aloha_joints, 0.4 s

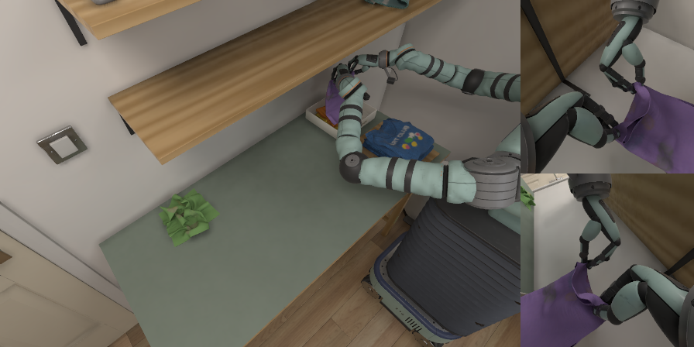R joints 66 30 -34 84 45 -49 19, 696 -28 1024, 62 17 -77, 54 62 57, 0, tips 12 23 104, 16 36 103, 4 37 105. L joints 70 40 -46 86 41 -38 35, 700 49 1026, 62 -22 -75, -56 55 -62, 0, tips 13 -28 104, 18 -39 104, 3 -39 104. Torso joints 216. Base. Camera 66 868 1720, 52 -35 -78, -62 -78 -7
[1.221, 0.695, -0.802, 1.495, 0.707, -0.671, 0.620, 0.00, 0.013, -0.028, 0.104, 0.018, -0.039, 0.104, 0.003, -0.039, 0.104, 1.147, 0.519, -0.588, 1.473, 0.783, -0.850, 0.333, 0.00, 0.012, 0.023, 0.104, 0.016, 0.036, 0.103, 0.004, 0.037, 0.105, 0.216, 0.000, 0.000, 0.000]

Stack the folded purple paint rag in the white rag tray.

[1.205, 0.742, -0.745, 1.642, 0.681, -0.740, 0.664, 0.00, 0.013, -0.037, 0.102, 0.017, -0.033, 0.102, 0.004, -0.037, 0.103, 1.135, 0.536, -0.548, 1.630, 0.732, -0.967, 0.422, 0.00, 0.014, 0.035, 0.101, 0.016, 0.031, 0.100, 0.004, 0.034, 0.103, 0.216, 0.000, 0.000, 0.000]
